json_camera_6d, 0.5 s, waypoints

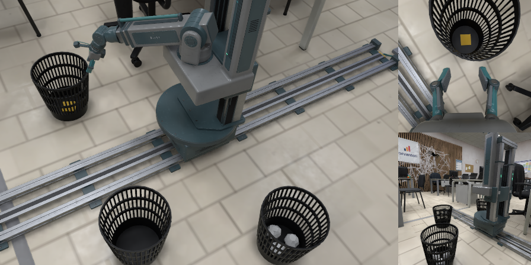R -558 -344 1986, -47 48 74, -9 -86 50, 61. Base. Camera 1772, 9 -62 -78
{"arm": {"position": [-0.558, -0.344, 1.986], "rotation": [-0.879, -0.166, -0.447, -0.092, -0.861, 0.500], "gripper": 0.061}, "base": [0.000, 0.000, 0.000]}

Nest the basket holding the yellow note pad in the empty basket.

{"arm": {"position": [-0.558, -0.344, 1.986], "rotation": [-0.879, -0.166, -0.447, -0.093, -0.860, 0.502], "gripper": 0.061}, "base": [-0.032, -0.003, 0.080]}
